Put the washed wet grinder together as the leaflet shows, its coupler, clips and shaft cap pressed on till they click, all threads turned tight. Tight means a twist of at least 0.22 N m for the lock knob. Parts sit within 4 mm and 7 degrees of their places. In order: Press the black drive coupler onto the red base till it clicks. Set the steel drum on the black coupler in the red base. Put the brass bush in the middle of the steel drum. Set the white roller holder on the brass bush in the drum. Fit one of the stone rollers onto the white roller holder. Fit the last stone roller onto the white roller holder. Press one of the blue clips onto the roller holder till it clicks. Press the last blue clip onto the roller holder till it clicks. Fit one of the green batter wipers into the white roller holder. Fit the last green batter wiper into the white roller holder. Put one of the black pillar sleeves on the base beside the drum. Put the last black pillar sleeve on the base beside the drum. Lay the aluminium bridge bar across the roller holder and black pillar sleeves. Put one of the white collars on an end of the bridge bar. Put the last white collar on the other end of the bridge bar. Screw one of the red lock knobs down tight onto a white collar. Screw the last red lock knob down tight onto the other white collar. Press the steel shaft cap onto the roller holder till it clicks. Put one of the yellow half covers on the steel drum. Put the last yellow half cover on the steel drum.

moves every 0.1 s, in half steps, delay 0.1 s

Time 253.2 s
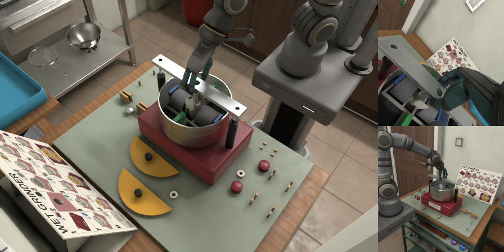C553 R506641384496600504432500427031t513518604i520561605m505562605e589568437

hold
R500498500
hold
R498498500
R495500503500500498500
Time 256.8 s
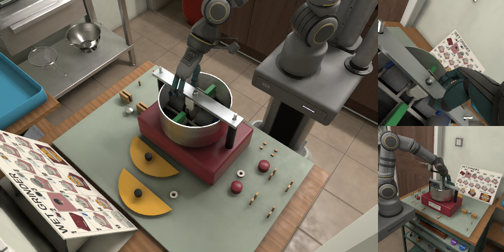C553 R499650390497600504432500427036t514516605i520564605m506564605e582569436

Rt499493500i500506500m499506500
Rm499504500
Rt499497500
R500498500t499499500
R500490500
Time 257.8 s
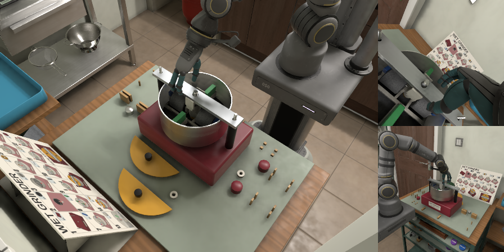C553 R499643389497600504431500428044t513511605i520568605m505568605e584568436

R499472405500516500500t500505500i500495500m500495500
R496488378498524500500t500504500i500495500m500496500
R490506363498536502500i500498500m500498500
R483524357496544501500t501517497i499492499m500492498
R476546360495556503500t500502500i500498500m500499500
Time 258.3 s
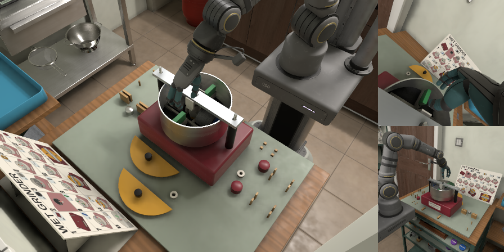C553 R499641369498600504421501438034t513516605i520562605m505562605e579570431

R473564368493564503500t501515496i499492498m500492498
R473586382495568505500t499493501i501503500m500503501
R474602397495570505500
R479620418495568505500
R482630434495564505500
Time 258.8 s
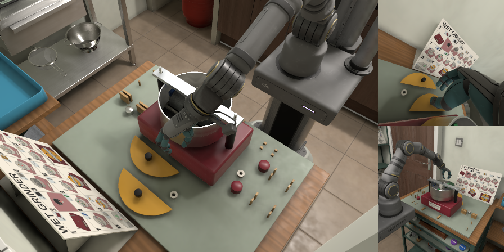C553 R493656344499600502402499478028t513520604i520560605m505561605e568581409

R487640453497556506500e479608403
R489644466497546504500
R493640481497536504500
R496630489498526502500
R499604496498516502500
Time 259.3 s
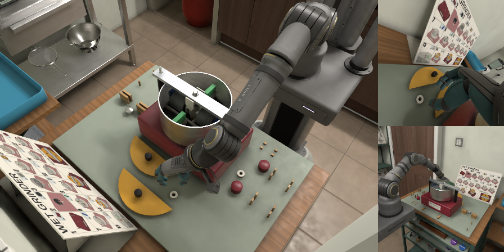C553 R491684335497600501401497512032t512517605i520561605m505562605e564602390

R500576498
R500544500500504502500
hold
hold
hold
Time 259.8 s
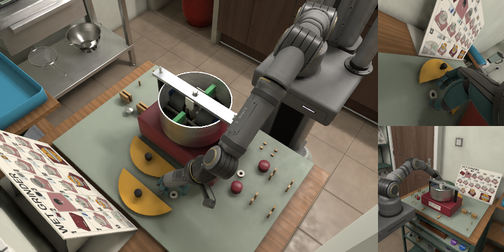C553 R491696335496600501402496518032t512517605i520561605m505562605e563612385

hold
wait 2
R495512503
R493524505498500498500
R493530505
R498526502
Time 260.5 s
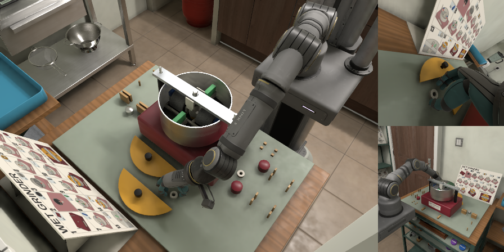C553 R490699335497600501402497518032t512517605i520561605m505562605e562614385

R500516502
R500508502
hold
Rt500503500i500498500m500497500
Rt500505500i500496500m500495500
hold
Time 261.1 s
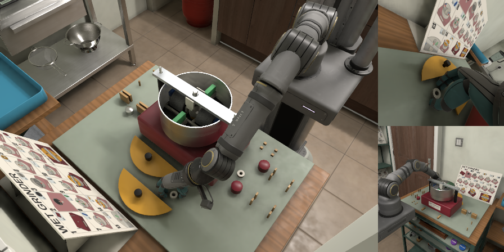C553 R490700335497600500402498518030t512517604i520561605m505560605e562615385

Rt500505500i500496500m500495500
Rt500505500i500496500m500495500
Rt500506500i500496500m500495500
R498508502i500496500m500495500
Rt501507499i500496500m500495500
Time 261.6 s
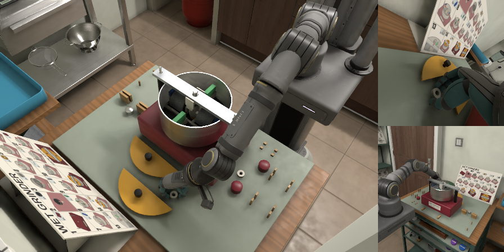C553 R490700335498600500402498518023t512519605i520555605m505553605e562615385

Rt501508499i500496500m500495500
Rt501508499i500496500m500495500
Ri500496500m500495500
Rt501505499i499500500m500499499
Rt501509498i499499499m500498498
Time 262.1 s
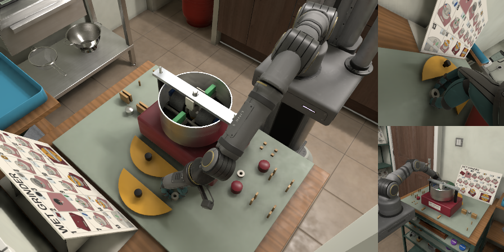C553 R490700335498600500402498518017t512519605i521550605m505547606e562615385

Rt502513497i499497499m500497498
Rt502516496i499496498m500496498
R495502503i499496499
R495494503
R495482503m499496498
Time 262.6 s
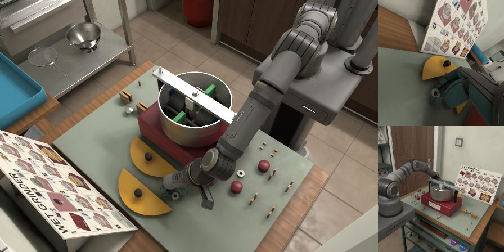C553 R490700335498600500402498518015t512522605i520550605m506547605e562615385

R498470502t501513497i499495498m499495498
R500464500i499494498
R500464500
R500476500
hold
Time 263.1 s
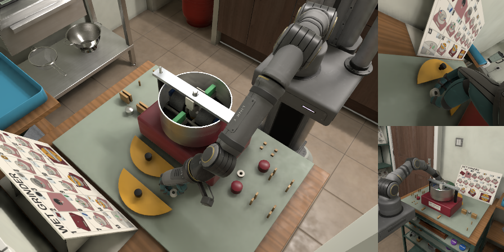C553 R490695335497600500402497518014t512522604i520551605m505548605e562612386

hold
hold
hold
R502480502
R505460505
R516428513
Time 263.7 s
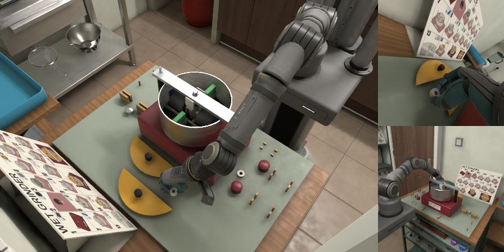C553 R490693335497600500402497518014t512523604i520551605m505548605e563610386

R529404521t500512497
R544384529
R555374537
R564372545
R569372550502502500500
